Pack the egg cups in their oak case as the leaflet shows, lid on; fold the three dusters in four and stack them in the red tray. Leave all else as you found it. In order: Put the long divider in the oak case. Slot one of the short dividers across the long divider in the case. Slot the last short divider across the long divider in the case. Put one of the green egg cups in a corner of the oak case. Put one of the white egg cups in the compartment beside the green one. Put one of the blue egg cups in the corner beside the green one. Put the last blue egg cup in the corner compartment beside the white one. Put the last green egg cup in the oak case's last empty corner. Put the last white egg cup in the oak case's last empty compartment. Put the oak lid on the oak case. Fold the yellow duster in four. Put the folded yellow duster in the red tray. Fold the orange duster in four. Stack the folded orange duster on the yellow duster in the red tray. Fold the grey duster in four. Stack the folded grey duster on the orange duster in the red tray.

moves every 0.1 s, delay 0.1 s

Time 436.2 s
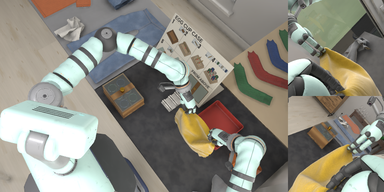C564 R577741318498600503439496579000t513536602i518546604m503545604e562715239 L552740351501600497437503578000t512463602i516452605m503454604e471682392

R524499518 L524498518
R521499516 L521499516
R515499512 L515499512
R508499507 L508499507
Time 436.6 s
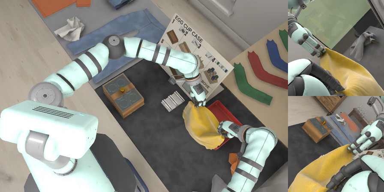C564 R587741325497600503439496579000t513536602i518546604m503545604e563710250 L562741358501600497437503578000t512463602i516452605m503454604e478686386

R502498503 L502498502
R499498500
hold
hold
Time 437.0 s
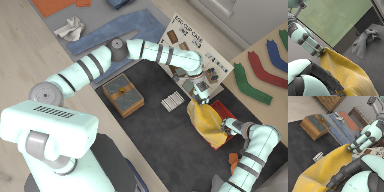C564 R589741327498600503439496579000t513536602i518546604m503545604e563709252 L564740360501600497437503577000t512463602i516452605m503454604e478687385

hold
hold
hold
hold
